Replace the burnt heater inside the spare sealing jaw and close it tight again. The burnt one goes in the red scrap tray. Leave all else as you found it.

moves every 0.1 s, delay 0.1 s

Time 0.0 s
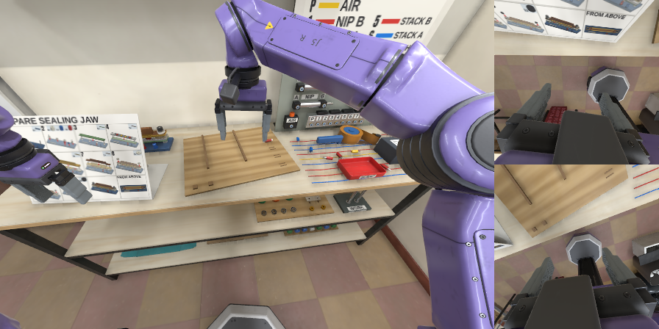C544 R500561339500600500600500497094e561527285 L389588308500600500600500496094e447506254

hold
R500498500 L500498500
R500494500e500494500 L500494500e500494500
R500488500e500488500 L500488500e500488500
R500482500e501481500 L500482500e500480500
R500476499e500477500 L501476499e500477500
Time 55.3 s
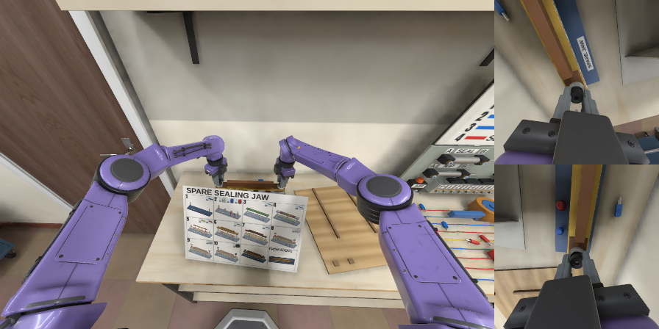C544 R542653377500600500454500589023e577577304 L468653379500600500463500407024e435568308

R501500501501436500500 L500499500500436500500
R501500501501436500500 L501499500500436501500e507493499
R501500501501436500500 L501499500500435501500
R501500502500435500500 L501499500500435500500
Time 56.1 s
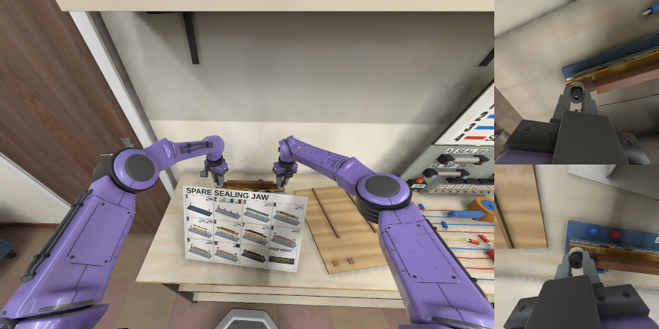C544 R543653377500600499413500451023e577577304 L467653379501600500594499467024e441562308

R499500501501436501500 L500499500500436500500
R499500501500435501500 L500499500500436500500e510496500
R499500501500435501500 L500499500500436500500
R499500501500435501500 L500499500500435500500
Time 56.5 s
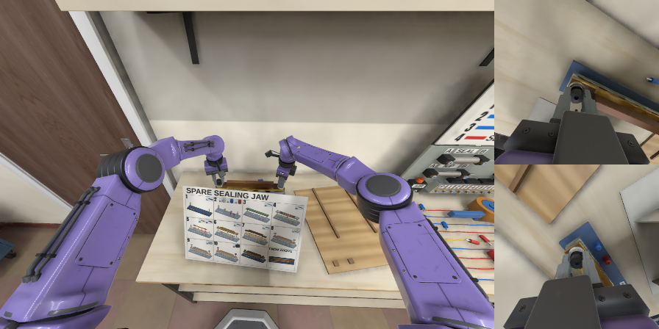C544 R543653377500600500476500403023e576576304 L467653378500600500589499545024e445560307

R499500501501436500500 L500499500500435500500
R499500500500436500500 L500500500500436500500
R499500500500436500500 L500500500500436500500
R499499500500435500500 L500500500500436500500
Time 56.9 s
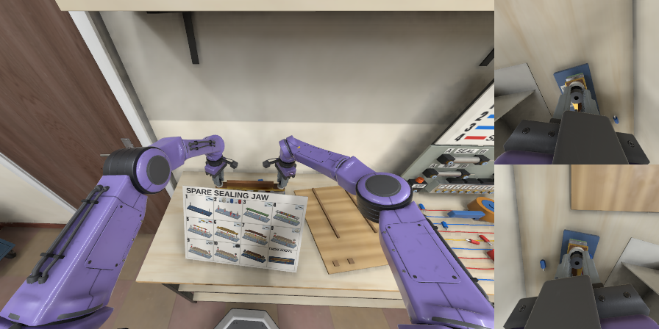C544 R543653377500600500561500421023e576576303 L468653378500600500519500598024e450559306

R499499500500435500500 L500500500500436500500
R499499500500439500500 L500499500500439500500
R500500499500458500500 L499499500500458500500
R500500499
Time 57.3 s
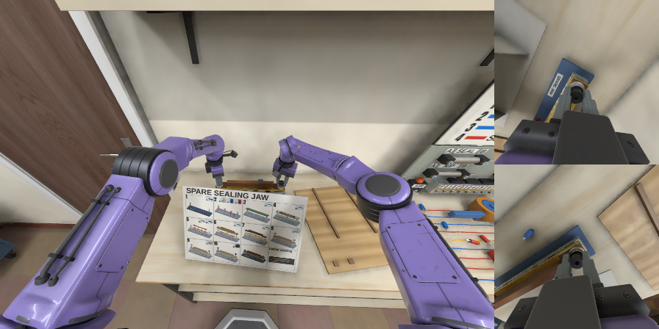C544 R543653377500600500597500475023e576576303 L468653379500600500455500589024e454559305

L499500500500495500500
hold
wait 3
L500500499
hold
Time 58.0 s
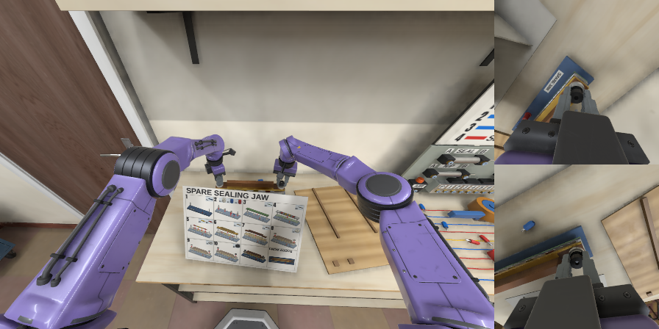C544 R543653377500600500597500476023e577576303 L468653378500600500454500589024e455559305

hold
L500500500
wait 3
R500499500500499500515 L500500499500500500515
R500499500500499500511 L500500499500500500511
